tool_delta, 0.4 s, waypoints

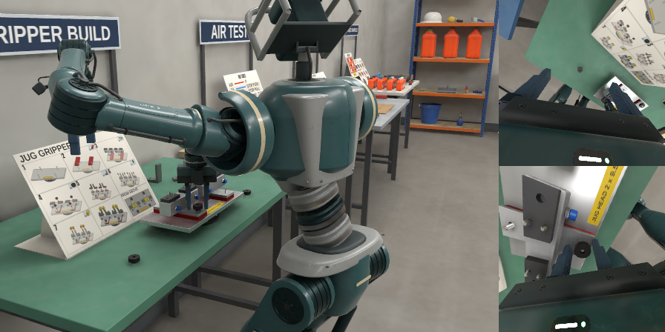R -151 496 1353, 0 100 -2, 99 0 12, 38. L -392 263 1134, 0 100 0, -2 0 100, 110. Base. Camera 578, 0 27 96, 100 0 0

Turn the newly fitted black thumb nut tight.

R499499498498500391500 L500500500 B500500500
